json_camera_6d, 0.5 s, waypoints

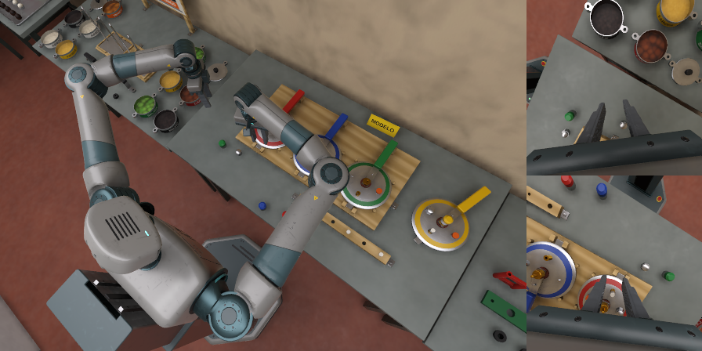R -12 -138 1141, 13 37 92, -95 -23 22, 36. L -229 -314 1239, 13 36 92, 1 -93 37, 41. Base. Camera 1961, -12 -37 -92
{"right": {"position": [-0.012, -0.138, 1.141], "rotation": [-0.296, 0.898, -0.325, -0.947, -0.231, 0.224], "gripper": 0.036}, "left": {"position": [-0.229, -0.314, 1.239], "rotation": [-0.992, 0.038, 0.123, 0.010, -0.931, 0.366], "gripper": 0.041}, "base": [0.000, 0.000, 0.000]}

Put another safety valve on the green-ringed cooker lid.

{"right": {"position": [-0.116, -0.143, 1.172], "rotation": [0.243, 0.889, -0.388, -0.962, 0.273, 0.021], "gripper": 0.036}, "left": {"position": [-0.229, -0.314, 1.239], "rotation": [-0.992, 0.037, 0.122, 0.010, -0.930, 0.367], "gripper": 0.041}, "base": [0.000, 0.000, 0.000]}
